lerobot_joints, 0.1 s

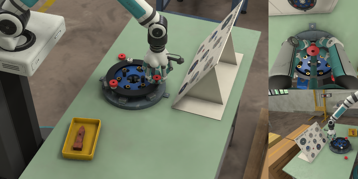R joints -14 39 99 0 42 164, 595 136 891, 0 0 -100, -87 -50 0, 31, tips 0 -24 146, 23 -8 146, 14 18 147, -13 20 147, -23 -7 147. Torso joints 698. Base. Camera 963 -1196 2108, -24 69 -68, 95 31 -2
{"j1.pos": -14.2, "j2.pos": 38.5, "j3.pos": 99.4, "j4.pos": 0.0, "j5.pos": 42.1, "j6.pos": 164.1, "grip.pos": 20, "thumb_x.pos": 0.0, "thumb_y.pos": -24.4, "thumb_z.pos": 146.0, "index_x.pos": 22.8, "index_y.pos": -7.7, "index_z.pos": 146.0, "middle_x.pos": 14.4, "middle_y.pos": 17.9, "middle_z.pos": 146.6, "ring_x.pos": -12.6, "ring_y.pos": 19.7, "ring_z.pos": 146.6, "little_x.pos": -23.1, "little_y.pos": -7.4, "little_z.pos": 146.6, "t1.pos": 698.5, "forward.pos": 0.0, "left.pos": 0.0, "turn_left.pos": 0.0}

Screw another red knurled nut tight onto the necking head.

{"j1.pos": -14.0, "j2.pos": 38.5, "j3.pos": 99.4, "j4.pos": 0.6, "j5.pos": 42.0, "j6.pos": 146.8, "grip.pos": 23, "thumb_x.pos": 0.0, "thumb_y.pos": -27.4, "thumb_z.pos": 145.5, "index_x.pos": 24.6, "index_y.pos": -8.7, "index_z.pos": 145.1, "middle_x.pos": 15.4, "middle_y.pos": 19.8, "middle_z.pos": 145.7, "ring_x.pos": -14.5, "ring_y.pos": 21.7, "ring_z.pos": 145.7, "little_x.pos": -25.0, "little_y.pos": -7.4, "little_z.pos": 145.7, "t1.pos": 698.5, "forward.pos": -0.1, "left.pos": 0.1, "turn_left.pos": 0.0}
